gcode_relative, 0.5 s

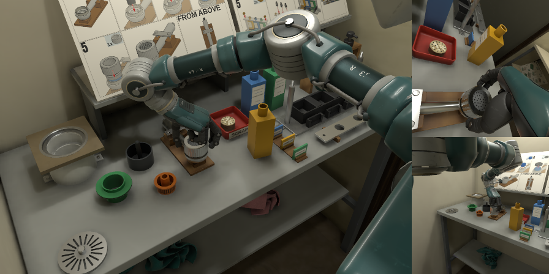R 578 -192 75, -1 1 -100, -72 -70 0, 66, tips 15 6 124, 24 87 126, 6 87 126, -10 41 65, -21 39 60. Camera 84 276 680, 53 -54 -66, -73 -68 -3

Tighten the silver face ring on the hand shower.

G91 G1 X-0.3 Y-0.6 Z-0.4 A0.0 B-0.7 C58.2 S65.8
